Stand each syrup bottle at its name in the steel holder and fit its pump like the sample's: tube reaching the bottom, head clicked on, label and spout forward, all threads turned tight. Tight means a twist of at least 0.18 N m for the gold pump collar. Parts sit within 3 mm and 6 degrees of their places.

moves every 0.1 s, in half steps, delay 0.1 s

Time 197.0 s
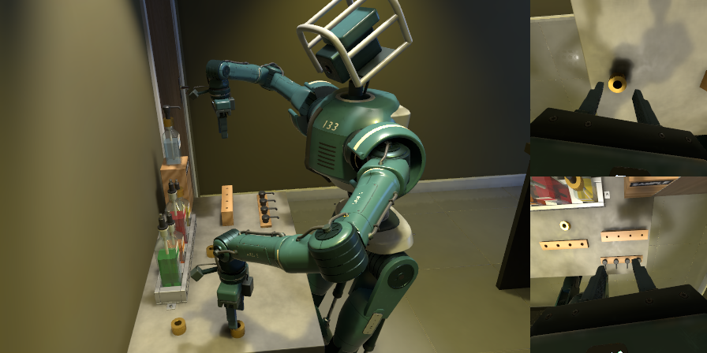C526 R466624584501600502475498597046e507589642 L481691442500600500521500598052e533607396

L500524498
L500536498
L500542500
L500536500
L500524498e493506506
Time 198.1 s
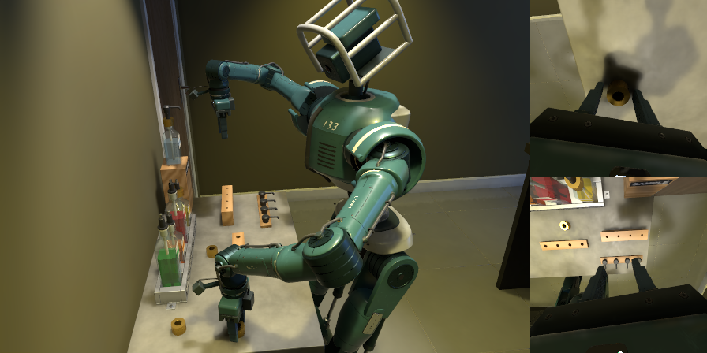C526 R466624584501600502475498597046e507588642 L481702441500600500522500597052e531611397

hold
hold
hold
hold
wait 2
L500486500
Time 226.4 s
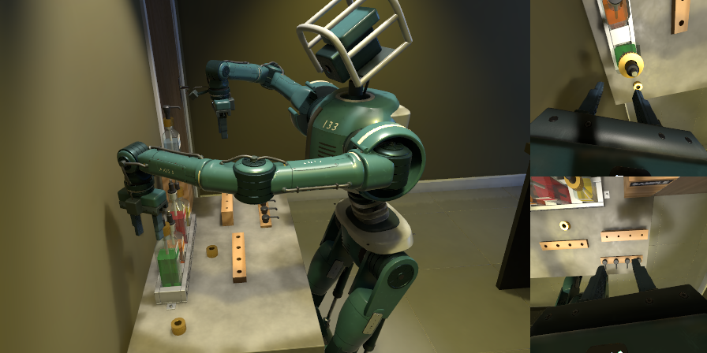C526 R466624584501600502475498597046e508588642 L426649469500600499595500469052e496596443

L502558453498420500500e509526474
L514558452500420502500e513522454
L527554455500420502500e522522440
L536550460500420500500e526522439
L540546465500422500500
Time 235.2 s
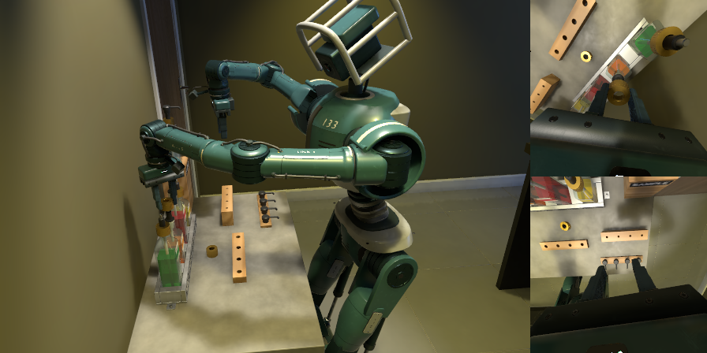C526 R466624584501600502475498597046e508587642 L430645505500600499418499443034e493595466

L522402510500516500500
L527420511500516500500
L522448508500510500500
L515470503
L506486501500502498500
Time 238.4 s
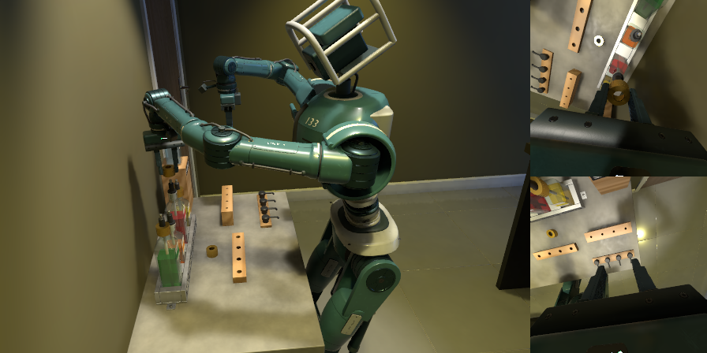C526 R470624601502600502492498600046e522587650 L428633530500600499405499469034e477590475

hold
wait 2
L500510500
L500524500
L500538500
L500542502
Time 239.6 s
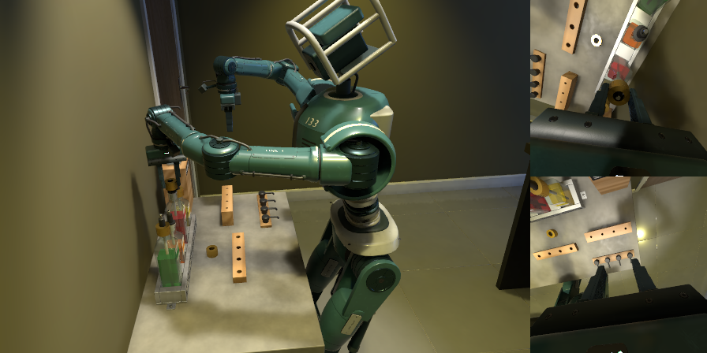C526 R470624601502600502492498600046e522587650 L428644530500600499405499470034e476596473

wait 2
L500502500
L500506500
L500510502
L500510502
L500510500
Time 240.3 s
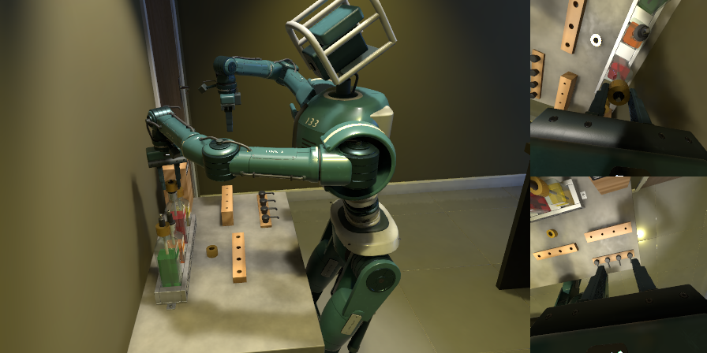C526 R470624601502600502492498600046e522587650 L428645531500600499405499470034e476597473

L500510500
L500510500
L500510500
L500510500
L500510500
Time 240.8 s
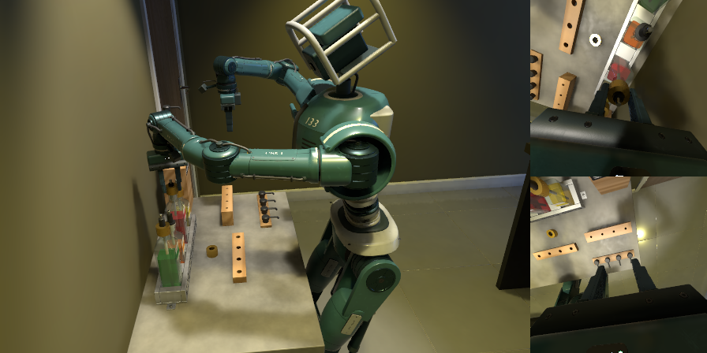C526 R470624601502600502492498600046e522587650 L428648531500600499405499470034e476599473

L500510500
L500508500
L500508500e501496496
L500512500
L500514500
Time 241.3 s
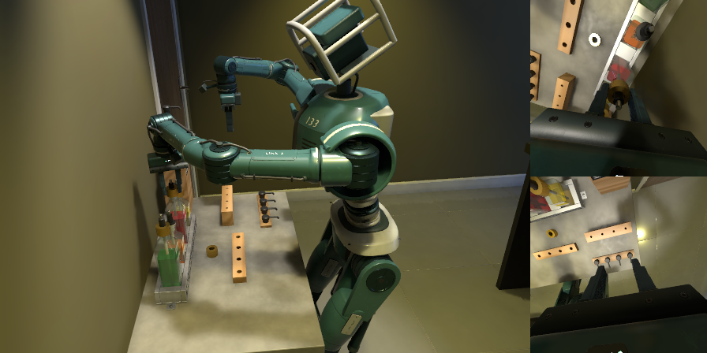C526 R471624601501600502492498600046e522587650 L428649531499600499405499470034e476599473

L498500500
L500500500
hold
hold
hold
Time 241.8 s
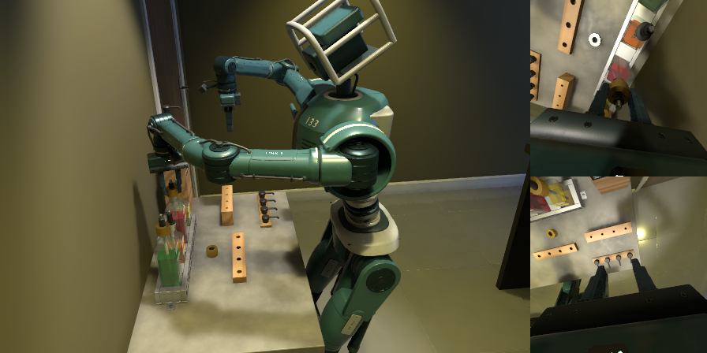C526 R471624601502600502492498600046e522587650 L428649531499600499405499470034e476598473

hold
L500502498500544500500
L500502498500590500500
L500502498500608500500
L500502500500608500500e500494498
L500502500500608500500
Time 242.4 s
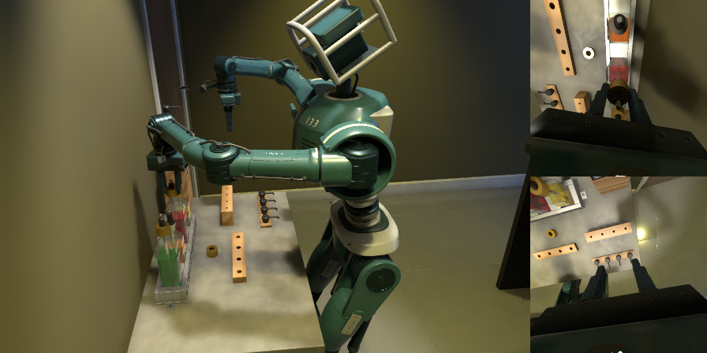C526 R471624601501600502492498600046e522587650 L428649531499600499406500533034e476598473

L500502500500608500500
L500502500500608500500
L500502500500610500500
L500502498500610500500e499496496
L500502500500608500500
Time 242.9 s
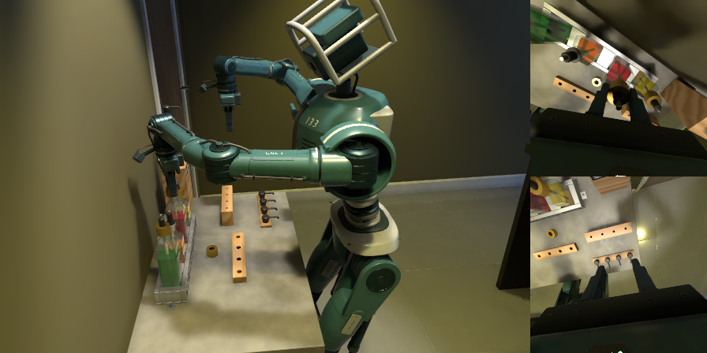C526 R471624601502600502492498600046e522587650 L428650531499600499470501595034e476599473

L500502500500608500500
L500502500500608500500
L500502500500608500500e499496496
L500502500500610502500
L500502500500610502500
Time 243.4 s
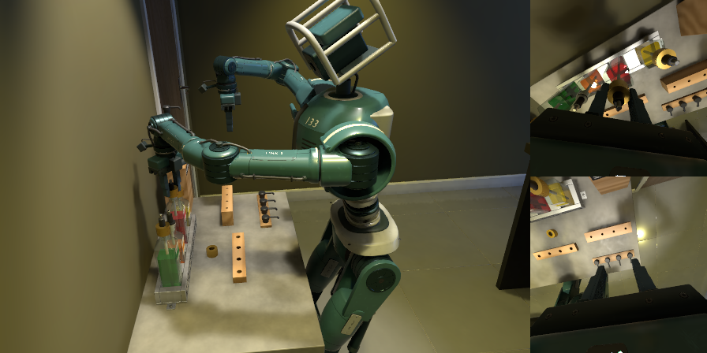C526 R470624601502600502492498600046e522587650 L428650531499600499566501575034e476598472

L498502500500608500500
L498502500500608500500e500496498
L500502500500608502500
L500502500500608500500
L500502500500608500500
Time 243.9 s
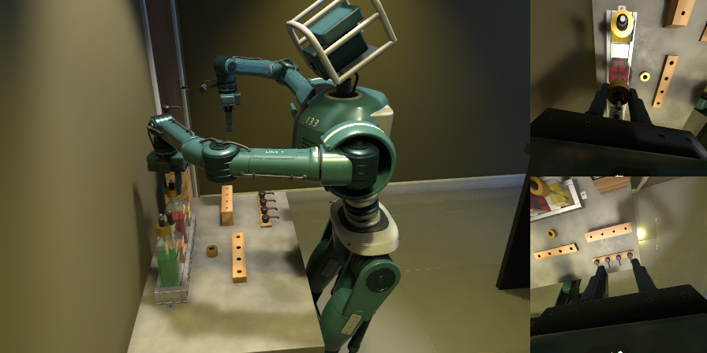C526 R471624601501600502492498600046e522587650 L428650531499600499598501481034e476597472

L500502500500610500500e499498496
L500502500500602500500
L500502500500562500500
L500500500500522500500
hold
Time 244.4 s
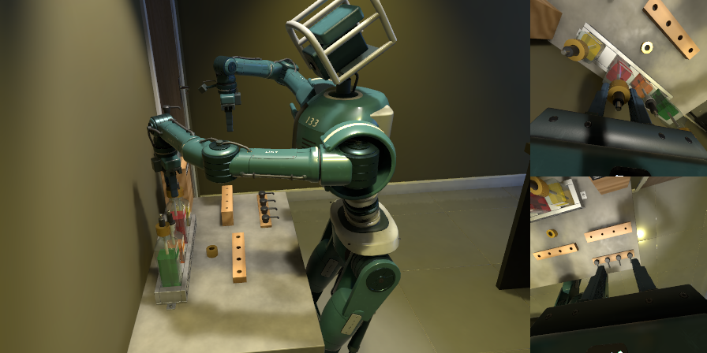C526 R471624601502600502492498600046e522587650 L428650531499600499547500412034e476597472

hold
L500500500502500500510
L500500500502500500508
hold
hold
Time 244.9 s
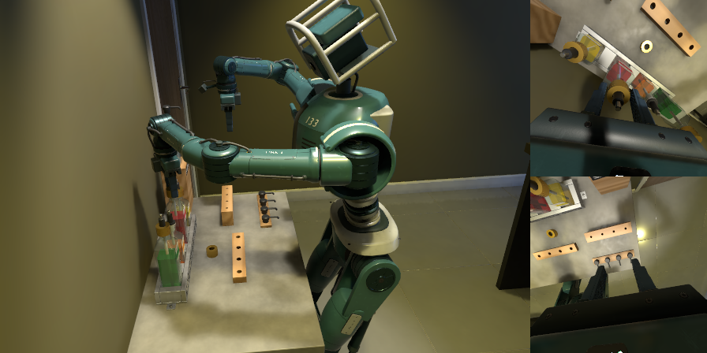C526 R470624601502600502492498600046e522587650 L428650531500600500545500411042e476598472

L500500500500492500500
L500500500498452500500
L500500500498412500500e498498502
L500500500500394500500
L498500498500390500500
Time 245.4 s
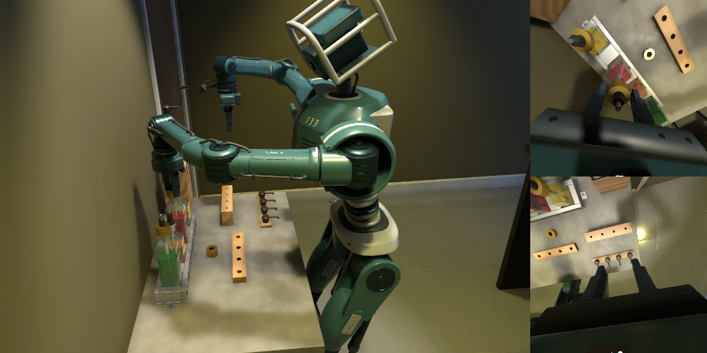C526 R470624601502600502492498600046e522587650 L429650531499600499573500432042e476598472

L500502498500390500500e498498500
L500500500500390500500
L500498500500390500500
L500500500502390498500
L500500500502390498500e498498500
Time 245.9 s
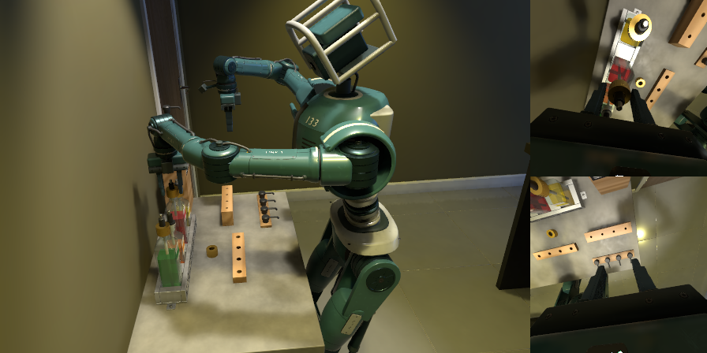C526 R470624601501600502492498600046e522587650 L428650530499600499596502529042e476598472

L500502500500392500500
L500500502500392500500
L500500500500390500500
L500500500500390500500e500496498
L502500500500390500500
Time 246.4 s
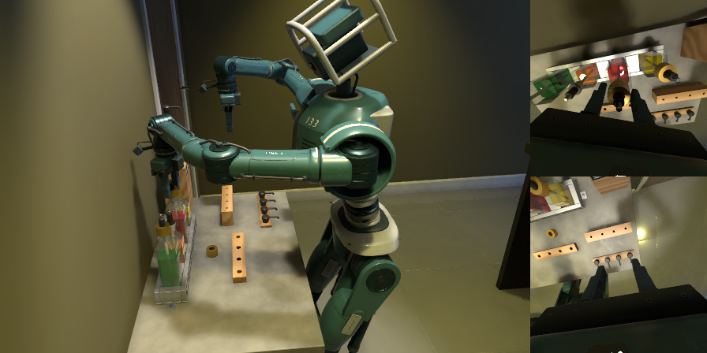C526 R471624601502600502492498600046e522587650 L428650531499600499523501597042e476599472

L500500500500390500500
L500500500502390500500
L500500500502390500500e499498496
L500500498500390500500
L500500500500390498500
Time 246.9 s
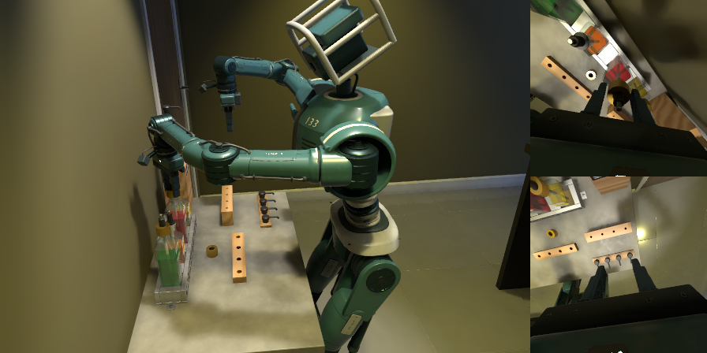C526 R470624601502600502492498600046e522587650 L428650531499600500427500568042e476598472

L500500502502392500500
L500500500500392500500
L500500500500398500500e500500500
L500500500500436500500
L500500500500478500500
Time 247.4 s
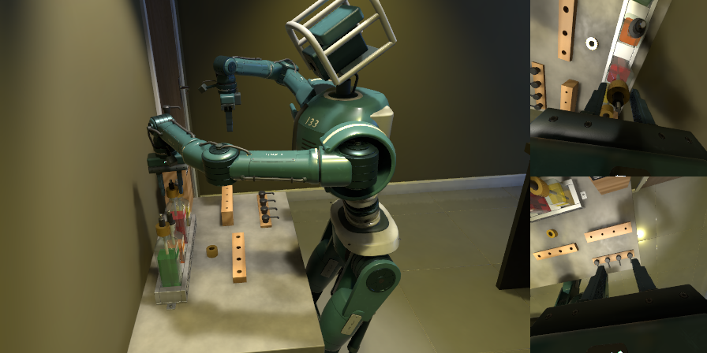C526 R470624601501600502492498600046e522587650 L428650531499600499404499474042e476599472

hold
hold
L500500500500500500460
L500500500500500500460
L500500500500500500460
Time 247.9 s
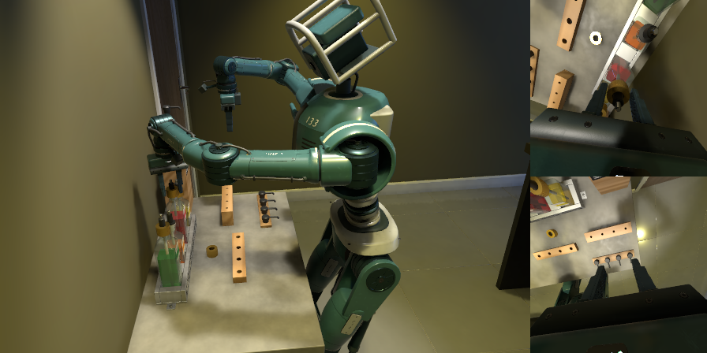C526 R471624601502600502492498600046e522587650 L428650531499600499407499464036e476599472

hold
hold
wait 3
L500500500500548500500
L500500500500594500500
L500500500500608500500e500492498
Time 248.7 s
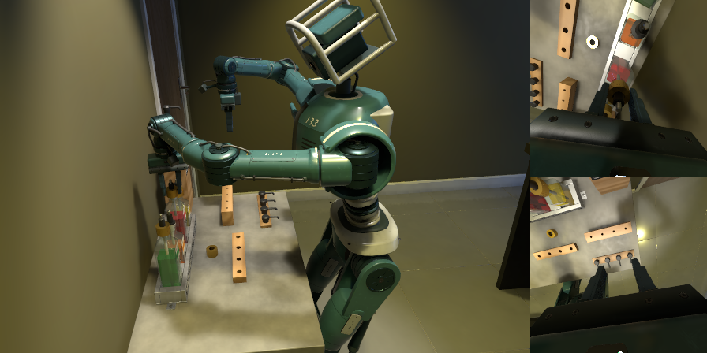C526 R470624601502600502492498600046e522587650 L428650530499600499401499488034e476599472

L500500500500610500500
L500500500500610500500
L500500500500610500500
L500500500500610500500
L500500500500610500500e500494500
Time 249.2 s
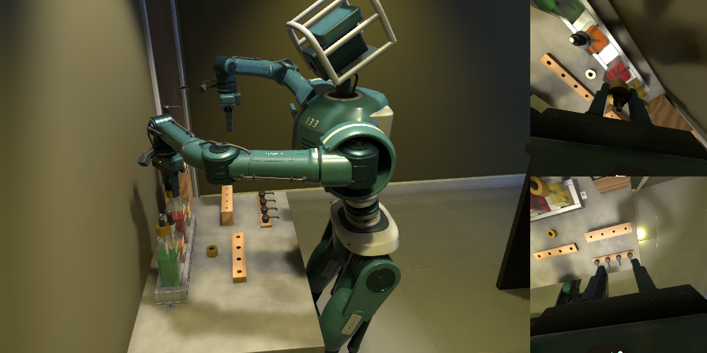C526 R470624601502600502492498600046e522587650 L428650530499600500440500580034e476599472

L500500500500610500500
L500500500500610500500
L500500500500610502500
L500500500500610502500e498494498
L500500500500610500500
